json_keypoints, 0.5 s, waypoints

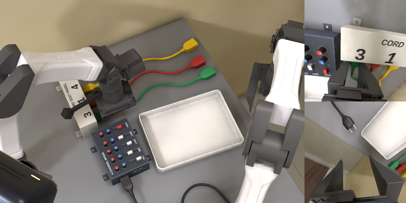R 400 -292 118, -1 2 -100, -3 100 2, 75. L 298 134 28, 4 -2 -100, 75 66 1, 25. Camera -198 -225 1120, 46 19 -87, 33 -94 -3
{"right": {"points": [401.4, -294.6, 238.1, 401.3, -339.7, 117.2, 398.7, -244.8, 119.1]}, "left": {"points": [292.9, 136.7, 148.3, 314.2, 149.1, 28.7, 280.8, 119.4, 28.1]}}

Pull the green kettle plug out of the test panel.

{"right": {"points": [401.4, -294.5, 238.1, 401.3, -339.6, 117.2, 398.6, -244.6, 119.1]}, "left": {"points": [296.1, 137.9, 148.3, 313.0, 148.3, 28.7, 289.7, 122.7, 28.1]}}
